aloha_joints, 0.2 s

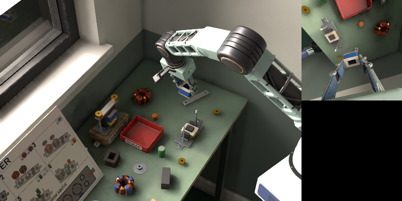R joints -49 41 -43 99 7 48 85, 541 56 913, 9 -34 -93, 97 24 1, 50. Torso joints 327. Camera -369 867 2120, 56 -40 -72, -61 -80 -3
[-0.847, 0.710, -0.748, 1.728, 0.128, 0.843, 1.480, 0.36, 0.327]

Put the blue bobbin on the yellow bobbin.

[-0.985, 0.650, -0.762, 1.874, 0.095, 0.781, 1.538, 0.29, 0.327]
